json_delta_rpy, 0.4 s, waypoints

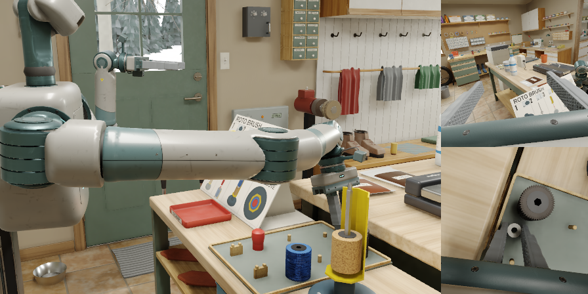R 765 -75 33, 12 -29 -95, -92 -39 0, 27. L 419 523 440, 96 -28 -7, -28 -96 2, 128. Base. Camera 237 -1045 511, 20 95 -22, 98 -21 -1

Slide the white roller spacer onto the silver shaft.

{"right": {"position": {"x": -3.7, "y": -7.2, "z": 72.0}, "rotation": {"roll": 0.0, "pitch": 0.0, "yaw": 2.5}, "grip": 0.13}, "left": {"position": {"x": 0.0, "y": -0.1, "z": 0.1}, "rotation": {"roll": 0.1, "pitch": -0.1, "yaw": 0.0}}, "base": {"forward": 0.1, "left": -0.2, "turn_left": 0.0}}
